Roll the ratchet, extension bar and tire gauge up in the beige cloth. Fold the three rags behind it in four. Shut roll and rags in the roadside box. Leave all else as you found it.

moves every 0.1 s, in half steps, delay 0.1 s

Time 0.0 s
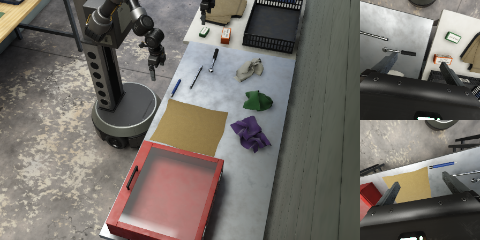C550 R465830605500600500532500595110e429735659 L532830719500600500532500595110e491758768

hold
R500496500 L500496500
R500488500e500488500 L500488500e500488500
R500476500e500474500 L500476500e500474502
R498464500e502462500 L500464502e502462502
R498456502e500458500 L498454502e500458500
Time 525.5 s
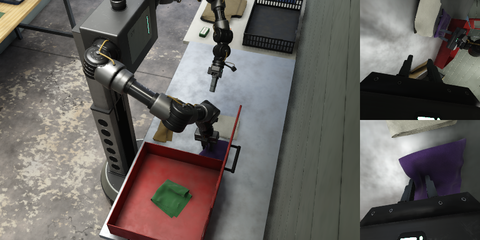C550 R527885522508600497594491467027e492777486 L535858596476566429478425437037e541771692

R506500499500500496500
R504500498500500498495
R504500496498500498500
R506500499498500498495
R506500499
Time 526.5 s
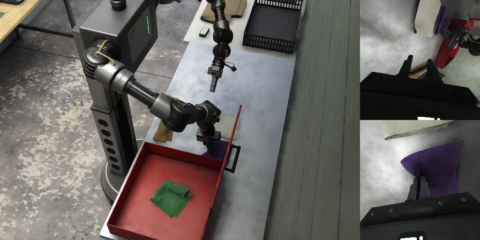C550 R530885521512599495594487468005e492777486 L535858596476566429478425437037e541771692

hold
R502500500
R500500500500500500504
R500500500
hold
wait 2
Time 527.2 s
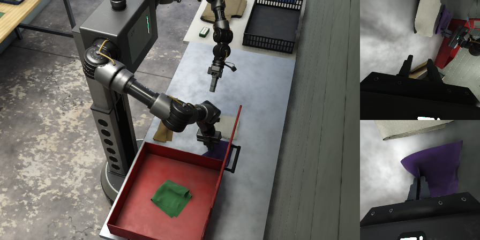C550 R531884521513599495594486468006e492777486 L535858596476566429478425437037e541771692

R500488500
R502472498
R504456498
R504446498
R504442498
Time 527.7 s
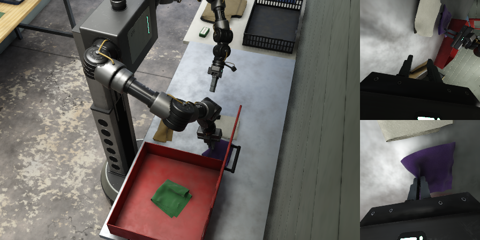C550 R531878521514599495594486468005e493773484 L535858596476566429478425437037e541771692

R504444496
R504442498e509456493
R504442498e507452491
R504442498
R502444500
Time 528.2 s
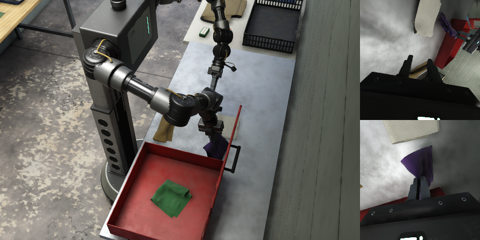C550 R532863520514599495594486468005e494762481 L535858596476566429478425437037e541771693

R500442500
R496442500500500500500
R496442498
R494444497
R492448499500500498500
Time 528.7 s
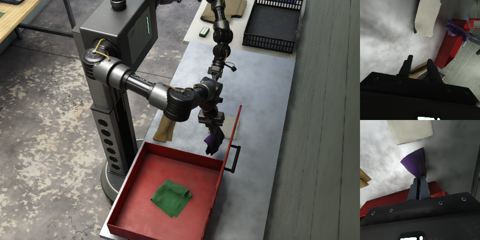C550 R532847520514599495594485468005e494751478 L535858596476566429478425437037e541771693

R492452499
R494462497
R494474497
R496486500
hold
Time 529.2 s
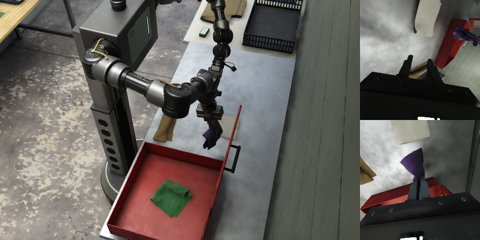C550 R530837520515599495593484468005e492744475 L535858596476566429478425437037e541771693

hold
R500500500498500500500
hold
R500500500
hold
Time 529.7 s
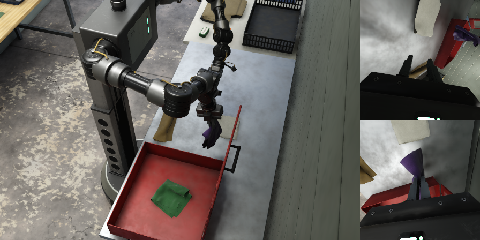C550 R530837520515599495593484468005e493743476 L535858596476566429478425437037e541771693

hold
hold
hold
hold
hold
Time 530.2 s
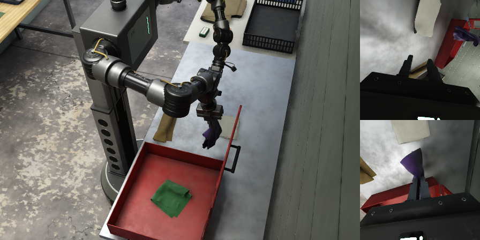C550 R530837520515599495593484468005e493743476 L535858596476566429478425437037e541771693

hold
hold
hold
hold
hold
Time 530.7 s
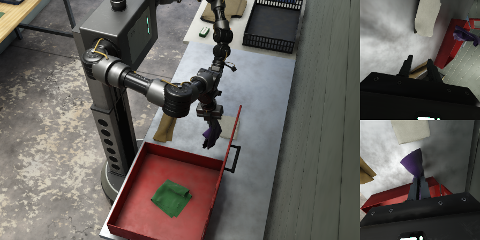C550 R530837520515599495593484468005e493743476 L535858596476566429478425437037e541771693

hold
hold
R496480496500500498500
R489460489500500496500
R478448472499500494500
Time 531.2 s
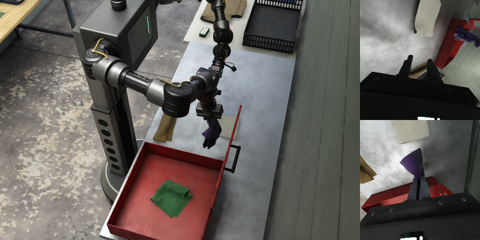C550 R530834519516599495593483468005e492742475 L535858596476566429478425437037e541771693

R468450453497500494500
R464464433497500494500
R463482420499500494500
R463492416499500494500
R465496417498500496500e429492436
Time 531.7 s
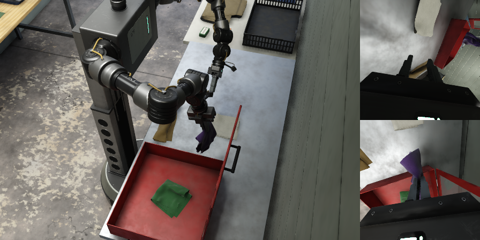C550 R521825504522597493592477468005e481735462 L535858596476566429478425437037e541771693

R467496417498500498500
R467496419498500498500
R467498419498500496500
R467500415498500496500
R469500415498500496500
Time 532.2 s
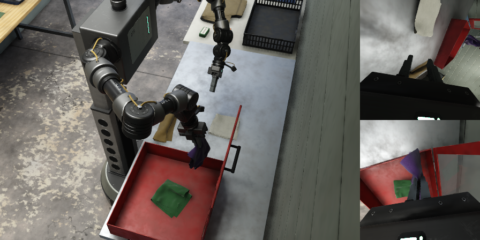C550 R512824482525596491591474469005e461735446 L535858596476566429478425437037e541771692

R469502415
R471504415498502496500
R471506417e420506473
R471506415498500496500
R471508415
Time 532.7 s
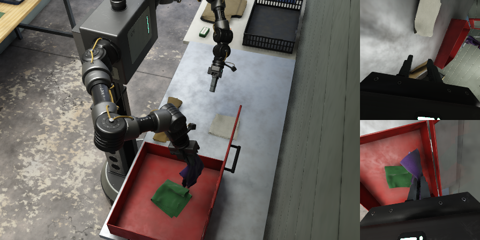C550 R504825460528596491590471469005e439738437 L535858596476566429478425437037e541771692

R471510415498500498500
R471512415498500498500
R471514415498500496500
R471516417498500496500
R475520419498500496500
